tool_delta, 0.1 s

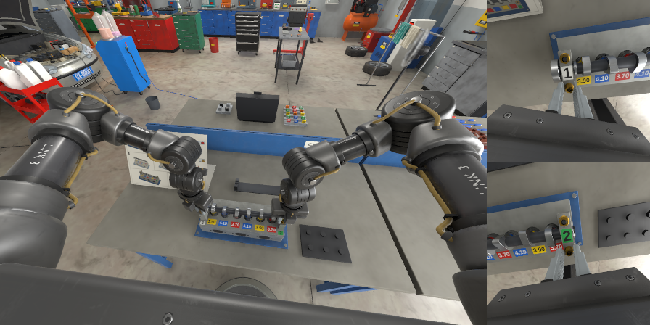R 147 592 238, 0 100 0, 100 0 -6, 19. L -165 590 278, 0 100 0, 88 0 -47, 19. Base. Camera 736, 0 75 66, 100 0 0

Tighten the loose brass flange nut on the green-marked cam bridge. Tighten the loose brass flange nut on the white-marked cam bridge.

R500500500500500438500 L500500500500500437500 B500500500
